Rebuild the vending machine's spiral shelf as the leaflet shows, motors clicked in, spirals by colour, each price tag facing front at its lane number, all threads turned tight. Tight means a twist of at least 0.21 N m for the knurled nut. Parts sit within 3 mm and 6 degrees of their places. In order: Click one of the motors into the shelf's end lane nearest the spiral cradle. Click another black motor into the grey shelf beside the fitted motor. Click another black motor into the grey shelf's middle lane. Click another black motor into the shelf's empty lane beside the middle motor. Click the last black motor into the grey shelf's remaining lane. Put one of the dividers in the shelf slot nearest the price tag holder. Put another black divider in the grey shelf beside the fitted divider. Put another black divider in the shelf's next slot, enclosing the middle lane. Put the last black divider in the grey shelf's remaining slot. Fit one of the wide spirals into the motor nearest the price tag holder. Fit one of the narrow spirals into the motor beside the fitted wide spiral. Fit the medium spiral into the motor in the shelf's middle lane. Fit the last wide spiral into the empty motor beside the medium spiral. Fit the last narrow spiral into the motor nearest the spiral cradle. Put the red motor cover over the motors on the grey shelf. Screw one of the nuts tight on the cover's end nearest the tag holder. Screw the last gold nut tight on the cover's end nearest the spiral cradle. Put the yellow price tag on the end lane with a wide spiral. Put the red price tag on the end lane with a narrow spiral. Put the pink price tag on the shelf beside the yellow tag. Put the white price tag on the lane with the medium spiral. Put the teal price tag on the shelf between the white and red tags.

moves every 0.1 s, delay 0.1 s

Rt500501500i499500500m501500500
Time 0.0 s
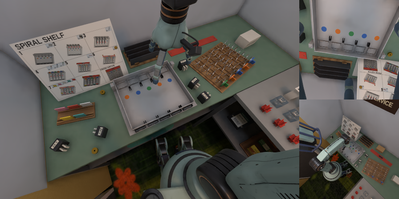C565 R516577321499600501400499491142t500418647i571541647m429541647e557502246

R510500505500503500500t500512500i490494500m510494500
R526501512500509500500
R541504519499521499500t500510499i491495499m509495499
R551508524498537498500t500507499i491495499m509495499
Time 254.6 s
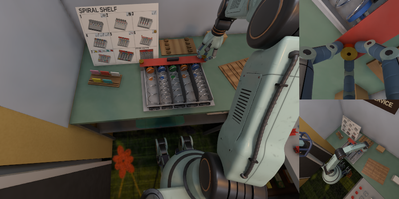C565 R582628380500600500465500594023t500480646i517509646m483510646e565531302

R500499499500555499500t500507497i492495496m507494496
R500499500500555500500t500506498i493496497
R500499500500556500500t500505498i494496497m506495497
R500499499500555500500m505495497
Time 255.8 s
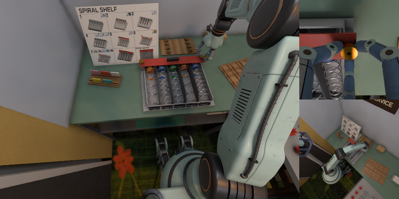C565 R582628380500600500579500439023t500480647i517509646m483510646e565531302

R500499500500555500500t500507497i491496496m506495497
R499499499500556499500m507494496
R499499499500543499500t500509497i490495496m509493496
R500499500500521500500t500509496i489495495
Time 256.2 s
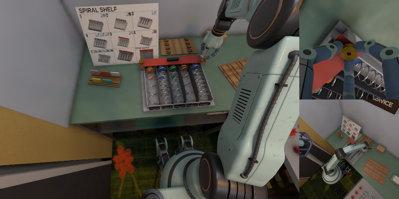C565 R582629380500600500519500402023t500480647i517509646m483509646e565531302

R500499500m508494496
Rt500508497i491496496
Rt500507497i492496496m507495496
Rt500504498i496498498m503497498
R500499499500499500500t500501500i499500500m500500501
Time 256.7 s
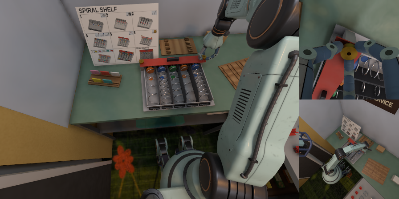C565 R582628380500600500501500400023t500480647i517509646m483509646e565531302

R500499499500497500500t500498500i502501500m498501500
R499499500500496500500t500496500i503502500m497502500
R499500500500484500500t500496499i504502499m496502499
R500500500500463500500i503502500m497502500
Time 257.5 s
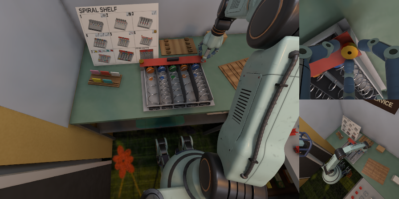C565 R582628380500600500565500424034t500475646i521512646m479512646e565531302

R500500500500444500500
R500500500500445500500
R500500500500445501500
R500500500500444501500
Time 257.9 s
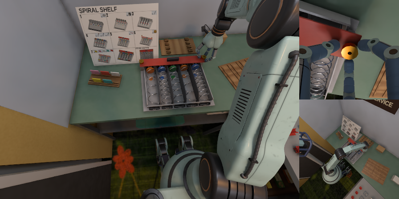C565 R582628380500600500600500498034t500475646i521512646m479512646e565531302

R500500500500444501500
R500500500500444500500
R500500500500443500500
R500500500500444501500
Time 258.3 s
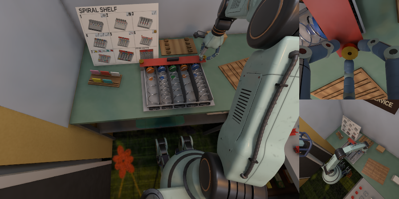C565 R582628380500600500568500574034t500475646i521512646m479512646e565531302

R500500500500444501500
R500500500500444500500
R500500500500445500500
R500500500500444500500
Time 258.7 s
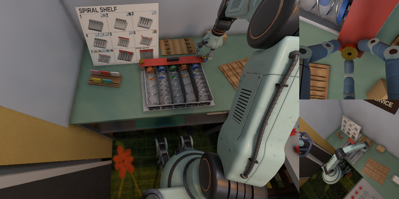C565 R582628380500600500490500600034t500475646i521512646m479512646e565531302

R500500500500457500500t500504500i496498500m504498500
R500500500500479500500
Rt500504500i496498500
Rt500504500i496498500m499500500
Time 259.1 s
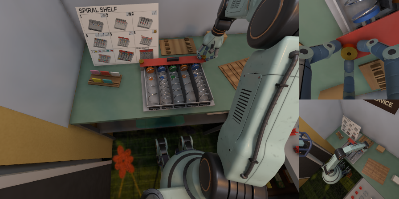C565 R582628380500600500435500576028t500478646i519511646m481511646e565531302

R500500500500500500500t500502499i496498498m504498498
Rt500509496i487493493m514492493
Rt500515492i480489488m521488488
R500500500
hold
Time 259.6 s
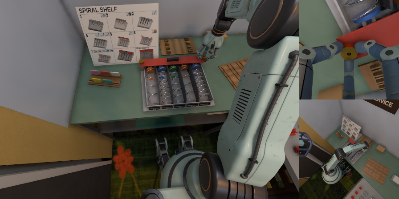C565 R582628380500600500435500576022t500481645i516509646m483509645e565531302

Ri481489489m520489489
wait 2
R500500500500524500500
R500500500500548500500
R500499499500557500500t500515493i479489488m520488488
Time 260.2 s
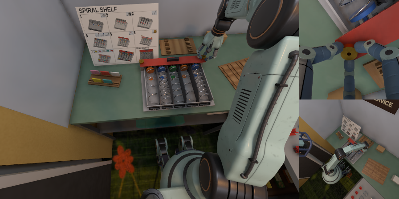C565 R582628380500600500465500594021t500481645i516508645m484510645e565531302

R500499499500557500500t500517491i477488485m523486485
R500500499500557500500t500519490i474486483m525484483
R500500499499558500500t500520489i473486481m526483482
R500499499499559499500m525483482
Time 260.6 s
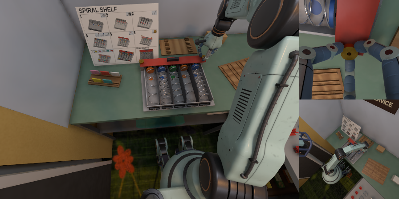C565 R582628380500600500539500592021t500482645i517508646m485511645e565531302

R500499499500558499500
R500499499500558499500t500519490i472487482m524483483
R500499499500558500500
R500500499500557500500
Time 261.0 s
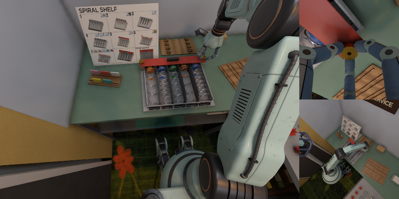C565 R582628380500600500596500530021t500482645i517508645m485510645e565531302

R500499499500556499500
R500499499500548499500
R500500499500537500500i472488483m523483484
R500499499500530500500
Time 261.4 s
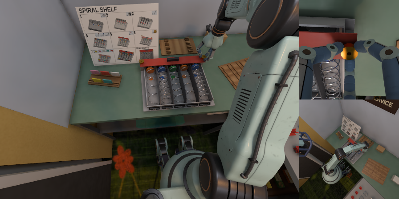C565 R582629380500600500590500455021t500482645i517508645m485510645e565531302

R500499499500524500500
R499500499500521500500
R500499499500520500500
R500499499499518499500t500518490i472489483m521483484
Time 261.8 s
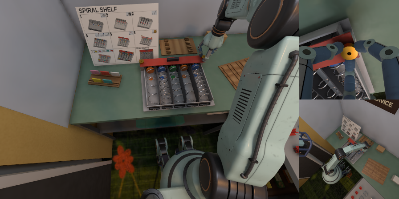C565 R582628380500600500565501424021t500482645i517508646m485510645e565531302

R500500499499516499500
R500499499500515500500
R500499499500514500500
R500499499500514500500i471491482m521482484
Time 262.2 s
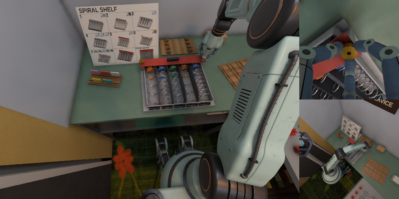C565 R582628380500600500549500413021t500481645i517507646m485510645e565531302

R500499500500516500500
R500499500500526500500t501520489m521481484
R500499499500533500500
R500499499500523500500
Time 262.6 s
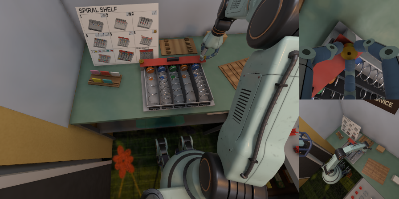C565 R582629380500600500518500402021t500481645i517507645m486511645e565531302

R500499499500509500500t501520489i470493482m519479484
hold
Rt501519490i469495482m518477485
Rt501515493i476492487m517485489
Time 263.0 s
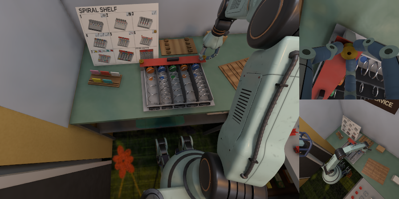C565 R582629380500600500505500400021t500481645i518506645m486511645e565531302

Rt500505498i491499497m505494497
Rt500499500i501501500m499500500
Rt500497500i502502500m497501500
R500500500t500497500i502503500m497501500
hold
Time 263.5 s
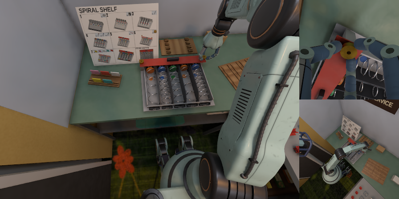C565 R582628380500600500504500400027t500477646i521507646m484513645e565531302

Rm498501500
Rt500499500i502503500m497501500
Rt500498500i501504500m496500500
Rm496500501
Rt500498501i501503501m497499501
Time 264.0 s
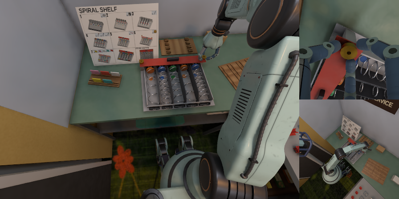C565 R582628380500600500504500400032t500476646i522510646m481514645e565531302

Rm498500501
hold
Rm499500500
hold
hold
R500501500
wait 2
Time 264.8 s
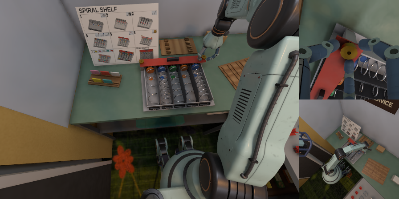C565 R582629380500600500504500400036t500474647i523513647m478513646e565531302

hold
R500489500
R498477499500499500500
R483472496500494500500
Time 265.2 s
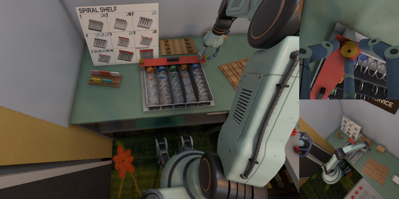C565 R582625380500600500504500400036t500474647i523513647m478513646e565531302

R465474493500485500500t500505500i495498500m504498500
R452483490500469500500
R447492488500455500500t500505500i495497500m504498500
R449497489500448501500t500503499i496498498m503498499
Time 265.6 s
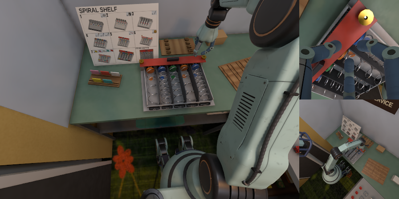C565 R566616377500600501537501407028t500478647i519511647m481512646e559524296

R453499490500446501500t500508497i490494496m509494496
R456500491500445501500t500501500i499500500m501499500
R457500491500446501500t500498501i502501501
R457500490499446502500
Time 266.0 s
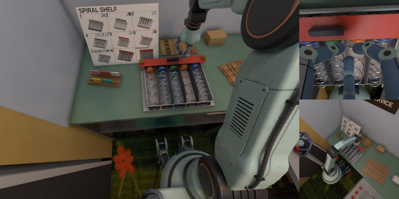C565 R543616372500600501596501473020t500482646i515509646m484509646e550521291

R456500491499445502500
R456500491499445501500
R456500491499446501500
R457500491499446502500
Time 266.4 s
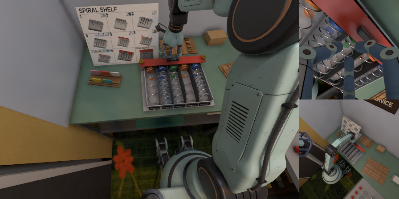C565 R526616368499600499590501544023t500480647i517510646m483510646e546520290

R457500491499446502500
R456500490499445501500
R456500491499445501500
R457500491499445501500
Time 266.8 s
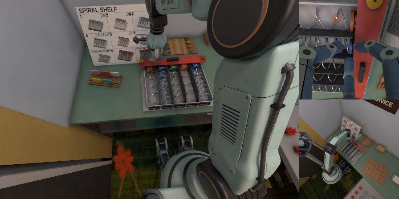C565 R507616363500600497529503596023t500480647i517510646m483510646e539522290

R456501491499445501500
R455500491499445501500
R456500491499445501500
R457500490499446501500
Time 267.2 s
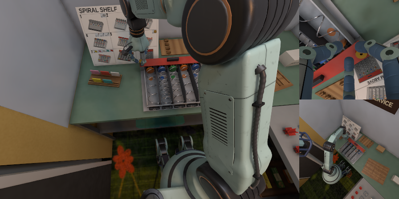C565 R488616359502600497449504586023t500480647i517510646m483510646e530525291

R457501490499446500500
R457500491500446500500
R456500491500445500500
R456500490499445500500
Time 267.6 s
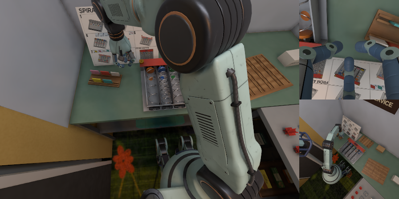C565 R469616355505600499402505522023t500480647i517510646m483510646e521529291

R456501490499445500500
R456501490500445500500
R455501491500445501500
R454503490500446501500
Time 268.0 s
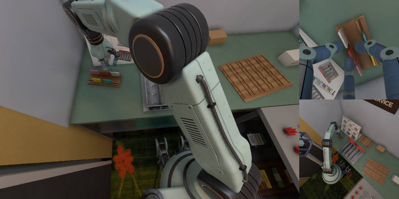C565 R447616351504600503424505435023t500480647i517510646m483510646e507538291

R452507489500446500500
R450515489501454500500
R453524490501466501500
R468529493500480501500
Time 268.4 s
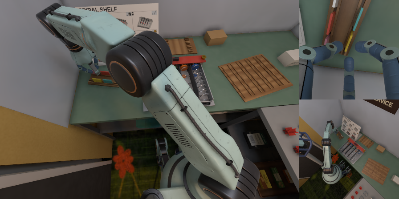C565 R429621346502600506477506403024t500480647i517510646m483510646e498547290

R487526497500492501500
R497516500
hold
hold
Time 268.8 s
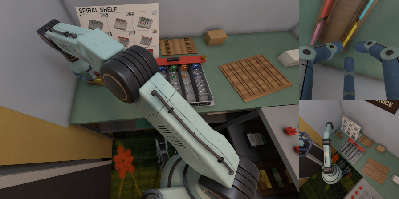C565 R423630345501600506489506401024t500480647i517510646m483510646e492555290

hold
R507508503
R511516504501501500500
R508518503
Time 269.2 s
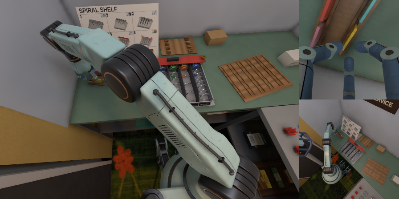C565 R425632346501600506489506401024t500480647i517510646m483510646e492554291

R503517501
R500511500
R500503500
hold
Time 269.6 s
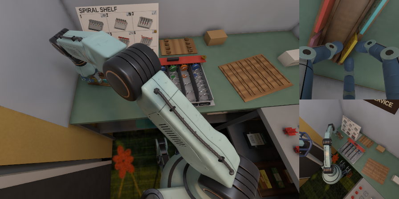C565 R426638346501600507488507401024t500480647i517510646m483510646e493555292

R500500500t500505500i497498500m503498500
hold
Rt500505500i496498500m504498500
Rt500505500i496498500m504498500
Rt500505500i496498500m504498500
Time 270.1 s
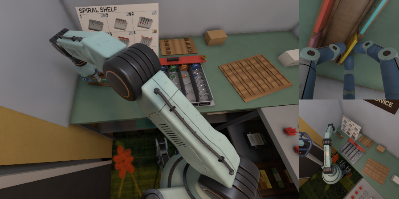C565 R426638346501600507488507401014t500486647i513508646m487508646e493555292

Rt500505500i496498500m504498500
Rt500500499i496497500m504498500
Rt500499500i496497500m504497500
Ri495497500m505496500
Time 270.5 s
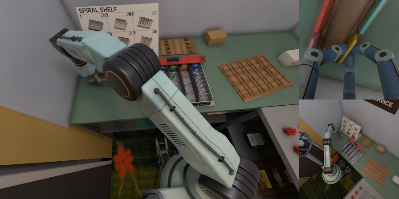C565 R426638346501600507488507401008t500487647i509506647m491506647e493555292

Ri500499500m505496500
Rt500502499i498498499m502498499
Rt500507496i493495495m507495495
Rt500512494i486492491m512492491
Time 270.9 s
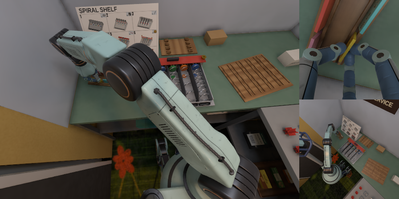C565 R426638346501600507488507401004t500487647i507505647m493505647e493554292

Rt500515492i483490488m516490488
Rt500514493i485491490
hold
hold
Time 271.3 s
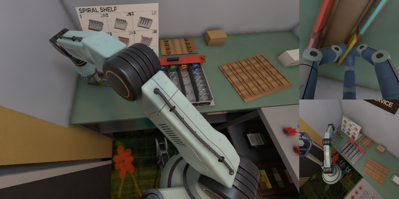C565 R426638346501600507488507401001t500488646i506504646m495504646e493555292

R500490500
R501478500
R504465498500502500500
R509457495500507500500
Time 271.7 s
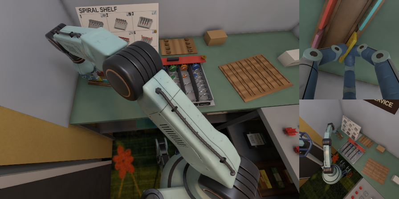C565 R427629346501600507487507401001t500488646i506504646m495504646e495551290

R523462489500521500500
R537474482500535500500
R543484479500544500500
R543492479499547500500
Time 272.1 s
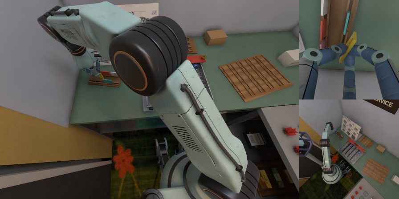C565 R438617340502600507452507412001t500488646i506504646m495504646e502538287

R543497480499548499500
R543499480499548499500
R543500479499548499500
R542500479500548499500
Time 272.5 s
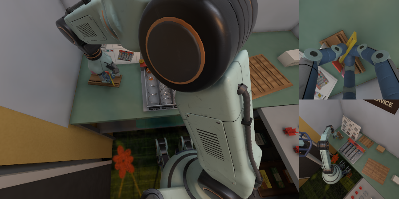C565 R459616330505600502404506473001t500488646i506504646m495504646e519521279

R543500479500548499500
R543500480499547500500
R542500480499547500500
R542500480499548499500
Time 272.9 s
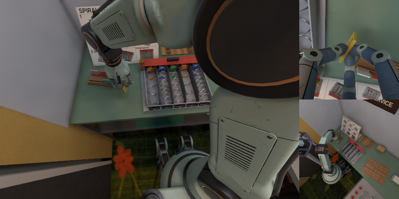C565 R477616322505600498410505542001t500488646i506504646m495504646e532513272

R543500480499548499500
R542501480500547499500
R544503479500547499500
R544507478499543500500
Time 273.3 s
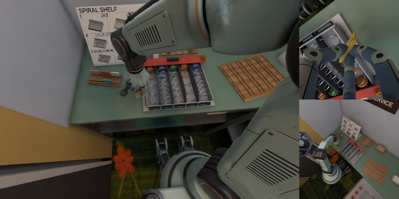C565 R493616314503600495452506588001t500488646i506504646m495504646e541508266

R538519481499532500500
R528530486500519499500
R514531493500508499500
R504525498
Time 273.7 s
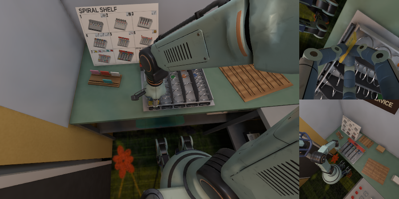C565 R508626307500600494491506599001t500488646i506504646m495504646e548505260

R500514500
R500504500
hold
R500500500
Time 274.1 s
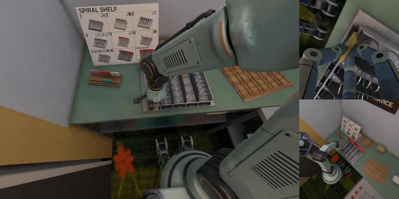C565 R508631306500600494492506599001t500488646i506504646m495504646e546506263

R500501500
R500505501499499500500
R500510501497499500500
R500511501
R500510500
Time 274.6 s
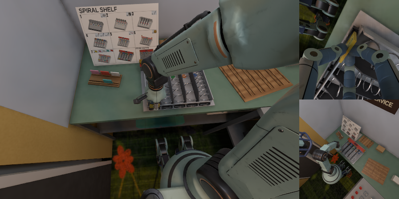C565 R508634307500600491491509599001t500488646i506504646m495504646e544508266

R500510500
R500510500
R500506500
hold
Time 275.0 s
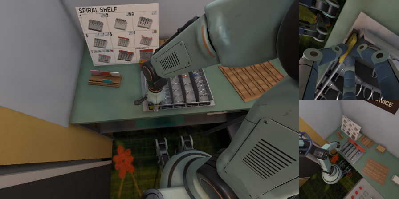C565 R508638307501600491491509599001t500488646i506504646m495504646e543509269

Rm514491490
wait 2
Rt500509495i491494493m509494493
Rt500502498i500499498m500499498
Rt500497500i507503500m493503500
Rt500496500i507503501m492503501
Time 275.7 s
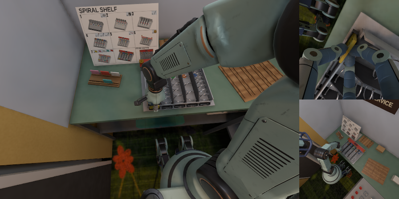C565 R508638307500600491491509599003t500488646i506505645m494505646e542509269

Rt500497501i507503502m492503502
Rm496502501
hold
hold
